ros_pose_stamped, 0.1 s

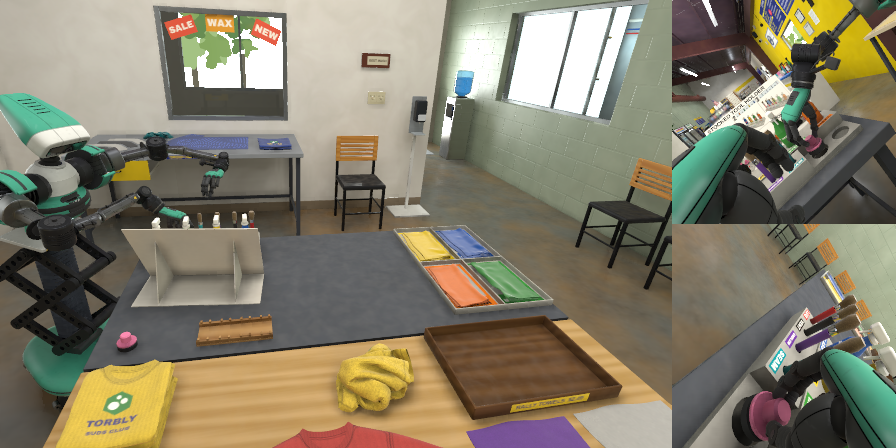R 567 33 71, 21 -15 -97, 86 49 11, 21, tips 15 30 124, 23 65 125, 6 66 125, -10 43 56, -22 42 51. L 564 301 159, 1 -50 -86, -3 86 -50, 36, tips 14 -22 124, 23 -72 125, 7 -73 125, -10 -40 67, -21 -39 60. Base. Camera 1382 -1326 806, -12 90 -41, 99 14 4
right_pose: {position: {x: 0.5666, y: 0.0326, z: 0.0708}, orientation: {x: 0.503, y: 0.854, z: -0.013, w: 0.131}}
right_gripper: {position: 0.0209}
right_thumb: {thumb_x: 0.0153, thumb_y: 0.0298, thumb_z: 0.1238}
right_index: {index_x: 0.0231, index_y: 0.0653, index_z: 0.1251}
right_middle: {middle_x: 0.0064, middle_y: 0.0662, middle_z: 0.1250}
right_ring: {ring_x: -0.0102, ring_y: 0.0431, ring_z: 0.0559}
right_little: {little_x: -0.0219, little_y: 0.0419, little_z: 0.0505}
left_pose: {position: {x: 0.5644, y: 0.3008, z: 0.1591}, orientation: {x: -0.018, y: 0.965, z: -0.261, w: 0.000}}
left_gripper: {position: 0.0355}
left_thumb: {thumb_x: 0.0145, thumb_y: -0.0217, thumb_z: 0.1240}
left_index: {index_x: 0.0234, index_y: -0.0718, index_z: 0.1253}
left_middle: {middle_x: 0.0065, middle_y: -0.0726, middle_z: 0.1251}
left_ring: {ring_x: -0.0098, ring_y: -0.0398, ring_z: 0.0666}
left_little: {little_x: -0.0213, little_y: -0.0388, little_z: 0.0598}
base: {forward: 0.0000, left: 0.0000, turn_left: 0.000}

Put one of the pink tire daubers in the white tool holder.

right_pose: {position: {x: 0.5658, y: 0.0318, z: 0.0674}, orientation: {x: 0.503, y: 0.854, z: -0.013, w: 0.131}}
right_gripper: {position: 0.0059}
right_thumb: {thumb_x: 0.0167, thumb_y: 0.0450, thumb_z: 0.1195}
right_index: {index_x: 0.0227, index_y: 0.0581, index_z: 0.1231}
right_middle: {middle_x: 0.0063, middle_y: 0.0582, middle_z: 0.1221}
right_ring: {ring_x: -0.0105, ring_y: 0.0426, ring_z: 0.0557}
right_little: {little_x: -0.0211, little_y: 0.0410, little_z: 0.0510}
left_thumb: {thumb_x: 0.0147, thumb_y: -0.0223, thumb_z: 0.1240}
left_index: {index_x: 0.0233, index_y: -0.0710, index_z: 0.1253}
left_middle: {middle_x: 0.0065, middle_y: -0.0718, middle_z: 0.1250}
left_ring: {ring_x: -0.0098, ring_y: -0.0398, ring_z: 0.0665}
left_little: {little_x: -0.0211, little_y: -0.0388, little_z: 0.0598}
base: {forward: 0.0003, left: -0.0001, turn_left: 0.000}
